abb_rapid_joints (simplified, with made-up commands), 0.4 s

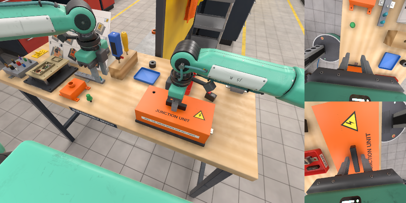R joints 85 12 -86 102 -94 94 3, 493 55 101, 0 0 -100, -100 6 0, 36. L joints 124 68 -120 119 102 -86 -47, 482 355 170, 0 0 -100, 100 -7 0, 34. Torso joints 658. Base. Camera 128 27 544, 60 21 -77, 32 -95 0
T_ROB_R: MoveAbsJ [85.0,12.3,-85.7,101.9,-94.2,94.1,2.8], v10, fine, tool0;
T_ROB_R: g_MoveTo 35.6;
T_ROB_L: MoveAbsJ [123.8,67.7,-119.8,119.0,101.8,-85.8,-46.7], v10, fine, tool0;
T_ROB_L: g_MoveTo 34.1;
Set_torso [657.8];
Set_base [0.0,0.0,0.0];

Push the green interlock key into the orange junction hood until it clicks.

T_ROB_R: MoveAbsJ [87.8,18.5,-82.5,107.9,-90.0,97.0,2.8], v150, fine, tool0;
T_ROB_R: g_MoveTo 55.9;
T_ROB_L: MoveAbsJ [121.4,73.5,-121.3,119.4,97.1,-85.0,-51.1], v150, fine, tool0;
